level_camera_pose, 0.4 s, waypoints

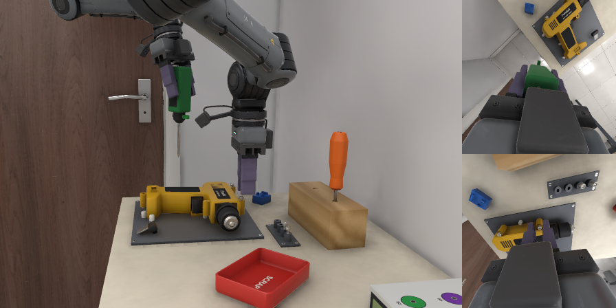R 35 229 833, 0 100 0, 18 0 -98, 18. L -117 57 1046, 24 95 -22, -64 -1 -77, 46. Base. Camera 297, 0 19 98, 100 -2 0
R509557458500600500518500402018 L471514512524595478436499423046 B500500500

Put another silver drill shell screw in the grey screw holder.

R509561458500600500518500402000 L470514512525594478436499423037
